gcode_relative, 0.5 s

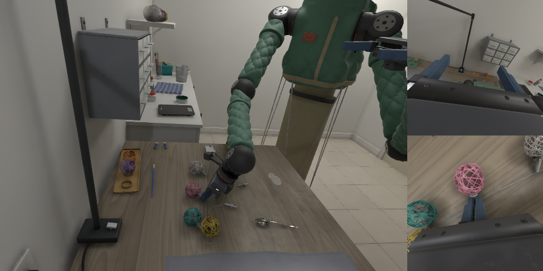R 970 -17 16, 16 -45 -88, -94 -34 0, 5. L 803 266 539, 70 -71 -7, -71 -70 5, 110. Camera 1479 322 557, -72 -53 -44, -62 78 10

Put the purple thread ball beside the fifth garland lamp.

T1 G91 G1 X2.5 Y-22.2 Z9.3 A0.2 B0.0 C3.3 S0.2
T2 G91 G1 X0.3 Y0.4 Z-0.3
